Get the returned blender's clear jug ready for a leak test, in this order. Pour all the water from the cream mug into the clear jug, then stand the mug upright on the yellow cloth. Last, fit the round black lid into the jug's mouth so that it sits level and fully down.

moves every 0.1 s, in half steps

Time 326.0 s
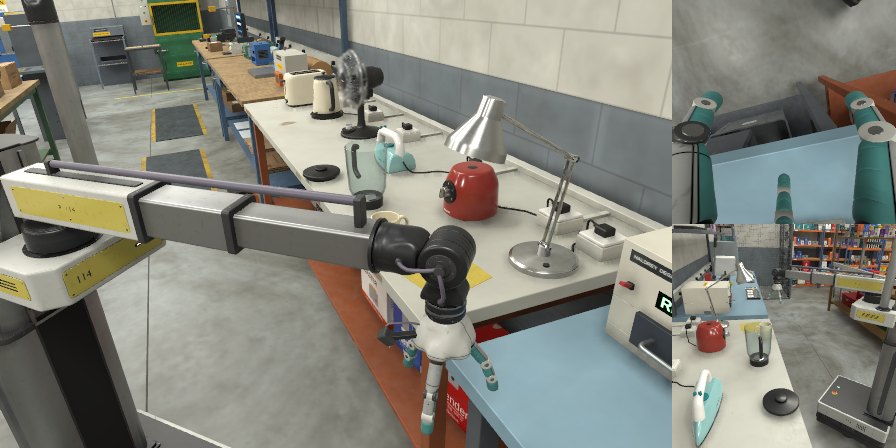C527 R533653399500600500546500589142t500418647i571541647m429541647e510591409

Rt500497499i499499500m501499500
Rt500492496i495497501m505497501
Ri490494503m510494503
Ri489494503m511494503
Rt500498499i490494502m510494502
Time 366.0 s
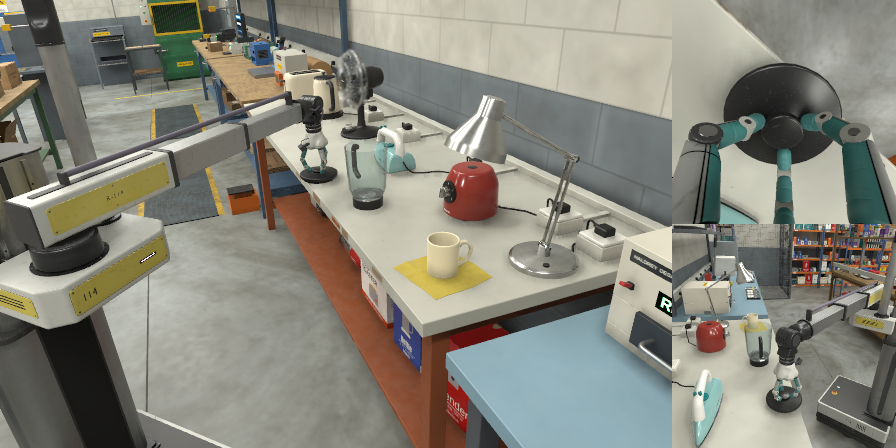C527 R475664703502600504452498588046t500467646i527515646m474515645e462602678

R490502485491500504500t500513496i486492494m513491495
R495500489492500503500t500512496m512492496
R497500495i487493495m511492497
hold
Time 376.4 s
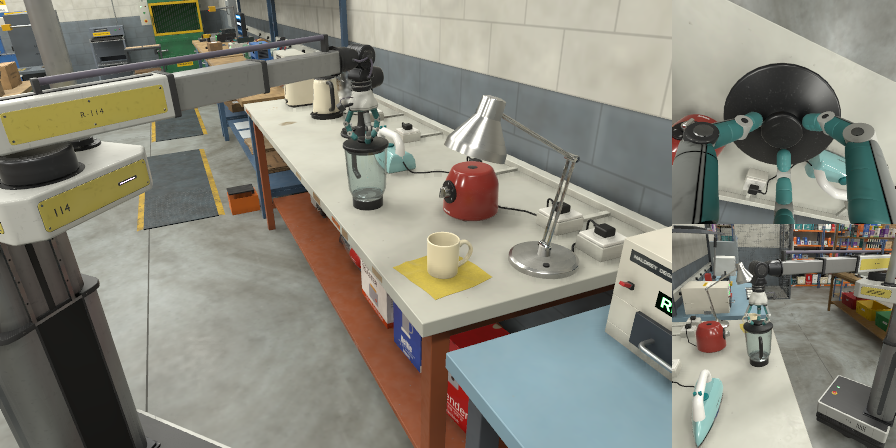C527 R518614634503600502483499599052t500464645i528516645m472516645e498554615

R499456498e500458500
R499458498i502501501m498501501e499458498
R500470500t500500501i503502501m497502501e500470500
Rt500499501i504502501m497502501
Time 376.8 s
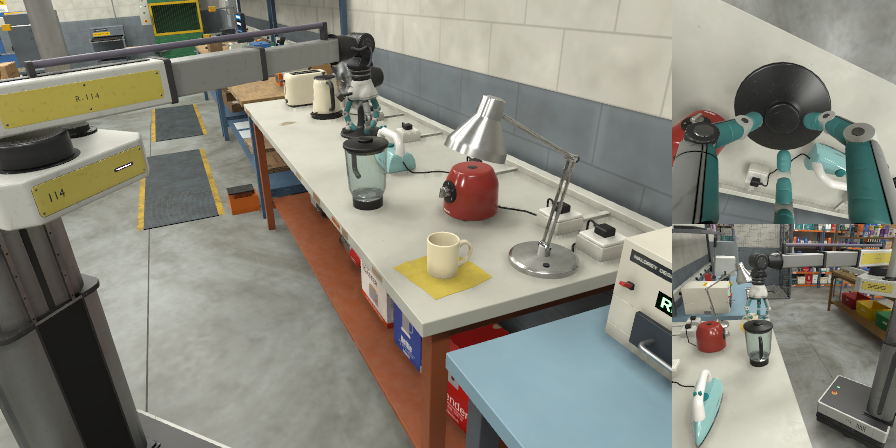C527 R518607633503600502483499599054t500464646i530517646m470517646e498546615

hold
Ri502501501
hold
hold
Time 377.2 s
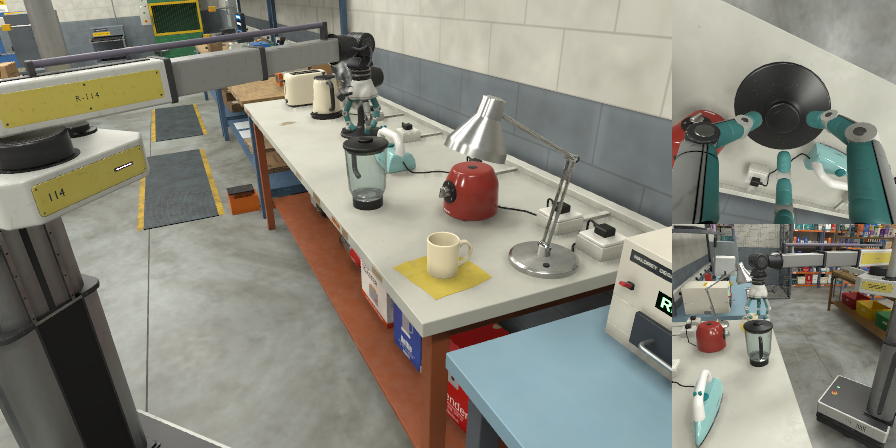C527 R518607633503600502483499599058t500463646i532519647m469518646e498546615

R494498495504500495500t500497500i502501500m497502500
R489496491506500488500t500494500i505503500m494504500
R480494485512500482500t500491500i508505500m491505500
R474492484516500477500t500489500i510506500m490506500
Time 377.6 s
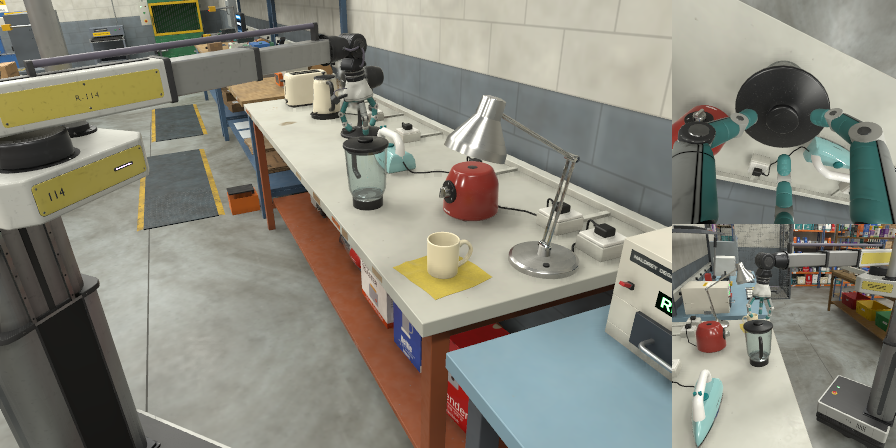C527 R516606632512599508483494598072t500456646i538522647m462522646e492545611

R472488481518500473500t500489500i510506500m490506500
R469480480520500469500t500489500i510506500m490506500
R468474478522500468500t500492500i508504500m492504500
R465470478522500468500t500495500
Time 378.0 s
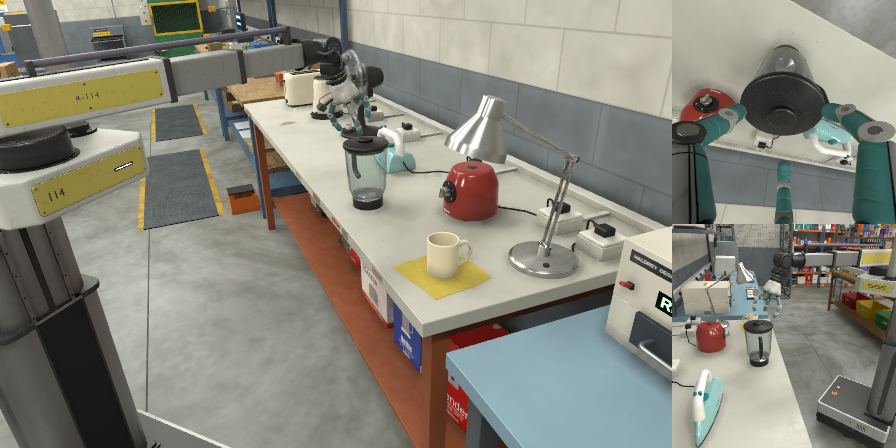C527 R510602628533592522480484597097t500443646i549528647m451528646e474545599

R465466478522500468500i502501500
R466460480522500468500
R468456478522500468500
R470454477520500469500
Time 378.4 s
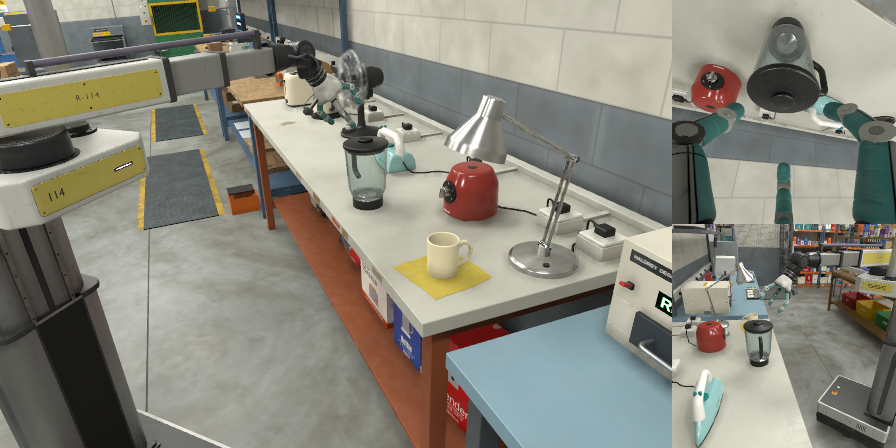C527 R504593624552578535476474593100t500442646i550529647m450529646e456545587

R473456482518500473500
R478460486514500478500
R486470490510500483500
R490480492506500488500
